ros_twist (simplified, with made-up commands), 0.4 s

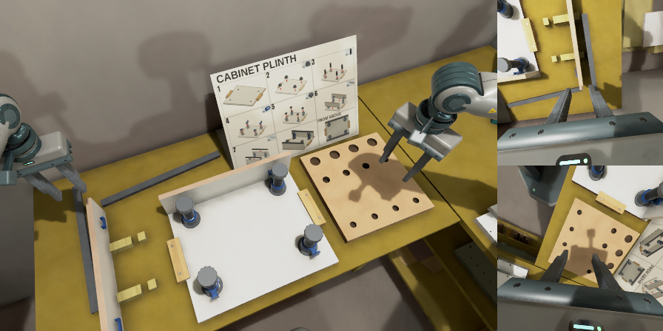R 484 -369 180, 0 0 -100, 96 29 0, 60. L 711 383 198, 0 0 -100, 0 100 0, 44. Base. Camera 245 114 817, 50 -19 -84, -37 -93 -1

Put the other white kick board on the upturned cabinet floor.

right_twist: {linear: {x: 0.000, y: 0.000, z: 0.000}, angular: {x: 0.00, y: 0.00, z: 0.00}}
right_gripper: {position: 0.060}
left_twist: {linear: {x: -0.054, y: 0.001, z: -0.025}, angular: {x: 0.02, y: 0.00, z: -0.02}}
left_gripper: {position: 0.044}
cmd_vel: {linear: {x: 0.000, y: 0.000}, angular: {z: 0.000}}
